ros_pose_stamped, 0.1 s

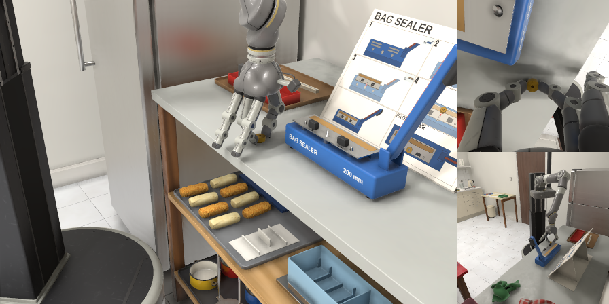R 597 -78 26, -1 0 -100, -62 -79 0, 20, tips 0 -23 176, 30 108 170, 0 20 178, -30 108 170. Base. Camera 666 -1195 547, -11 88 -46, 99 12 -1
pose: {position: {x: 0.5965, y: -0.0780, z: 0.0263}, orientation: {x: 0.945, y: -0.327, z: -0.003, w: 0.000}}
gripper: {position: 0.0196}
thumb: {thumb_x: 0.0000, thumb_y: -0.0231, thumb_z: 0.1756}
index: {index_x: 0.0303, index_y: 0.1078, index_z: 0.1704}
middle: {middle_x: 0.0000, middle_y: 0.0198, middle_z: 0.1779}
ring: {ring_x: -0.0303, ring_y: 0.1078, ring_z: 0.1704}
base: {forward: 0.0000, left: 0.0000, turn_left: 0.000}

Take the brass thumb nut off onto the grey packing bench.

pose: {position: {x: 0.5965, y: -0.0773, z: 0.0236}, orientation: {x: 0.945, y: -0.326, z: 0.001, w: 0.001}}
gripper: {position: 0.0047}
thumb: {thumb_x: 0.0000, thumb_y: -0.0138, thumb_z: 0.1726}
index: {index_x: 0.0303, index_y: 0.1084, index_z: 0.1698}
middle: {middle_x: 0.0000, middle_y: 0.0046, middle_z: 0.1720}
ring: {ring_x: -0.0303, ring_y: 0.1084, ring_z: 0.1698}
base: {forward: 0.0001, left: 0.0000, turn_left: 0.000}
